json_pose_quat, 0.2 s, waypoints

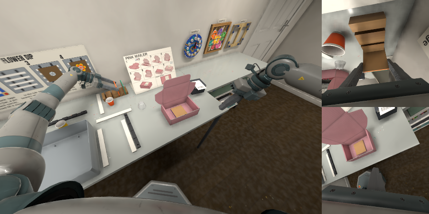R 546 -272 988, 9 34 -94, 3 -94 -34, 0. L 786 445 885, 44 -63 -64, 82 57 0, 89. Base. Camera 134 9 1413, 66 7 -75, 11 -99 0
{"right": {"position": [0.546, -0.272, 0.988], "rotation": [0.171, -0.984, -0.010, -0.046], "gripper": 0.000}, "left": {"position": [0.786, 0.445, 0.885], "rotation": [0.375, 0.420, 0.802, -0.198], "gripper": 0.089}, "base": [0.000, 0.000, 0.000]}

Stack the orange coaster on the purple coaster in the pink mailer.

{"right": {"position": [0.546, -0.273, 0.988], "rotation": [0.170, -0.984, -0.011, -0.045]}, "left": {"position": [0.743, 0.410, 0.942], "rotation": [0.373, 0.425, 0.801, -0.195], "gripper": 0.081}}
